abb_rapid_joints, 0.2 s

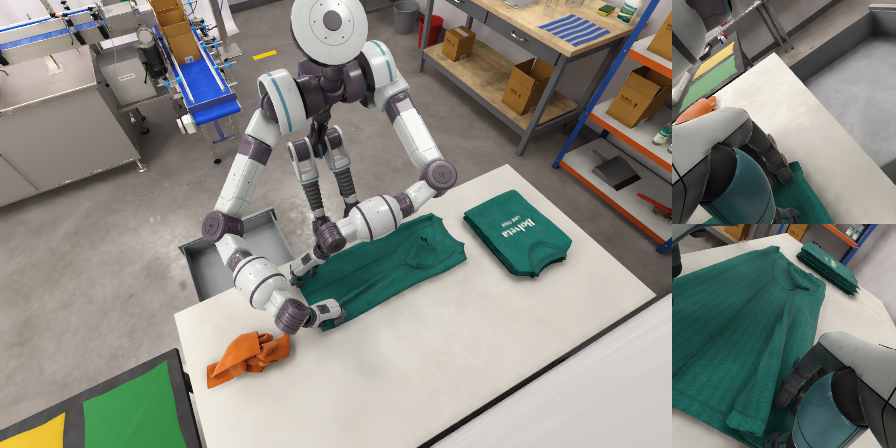R joints 60 48 -35 82 92 -84 -73, 697 -340 826, -1 0 -100, 0 100 0, 30, tips 22 33 153, 30 83 155, 6 83 154. L joints 91 5 -95 95 65 -49 3, 498 -340 824, 0 0 -100, 0 100 0, 30, tips 21 -33 153, 30 -83 154, 6 -83 154. Torso joints 477. Base. Camera 1179 -477 2094, -54 23 -81, 44 89 -5
T_ROB_R: MoveAbsJ [60.5,47.7,-35.0,82.3,91.6,-84.3,-73.5], vmax, fine, tool0;
T_ROB_R: g_MoveTo 30.3;
T_ROB_R: Set_thumb [21.6,32.5,153.0];
T_ROB_R: Set_index [30.2,83.3,154.5];
T_ROB_R: Set_middle [5.7,83.2,154.4];
T_ROB_L: MoveAbsJ [90.6,4.9,-94.8,95.0,65.1,-48.5,3.0], vmax, fine, tool0;
T_ROB_L: g_MoveTo 29.9;
T_ROB_L: Set_thumb [21.4,-32.8,153.1];
T_ROB_L: Set_index [29.9,-82.7,154.5];
T_ROB_L: Set_middle [6.0,-83.5,154.1];
Set_torso [476.9];
Set_base [0.0,0.0,0.0];

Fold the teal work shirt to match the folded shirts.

T_ROB_R: MoveAbsJ [60.4,47.6,-35.1,82.0,91.5,-84.2,-73.7], vmax, fine, tool0;
T_ROB_R: g_MoveTo 30.4;
T_ROB_R: Set_thumb [21.7,31.6,153.4];
T_ROB_R: Set_index [29.1,83.3,154.5];
T_ROB_R: Set_middle [5.7,83.1,154.4];
T_ROB_L: MoveAbsJ [90.4,4.8,-94.9,94.7,65.1,-48.4,2.7], vmax, fine, tool0;
T_ROB_L: g_MoveTo 30.6;
T_ROB_L: Set_thumb [21.1,-31.8,153.1];
T_ROB_L: Set_index [29.9,-82.9,154.5];
T_ROB_L: Set_middle [5.9,-84.0,154.0];
Set_base [0.0,-0.1,0.0];
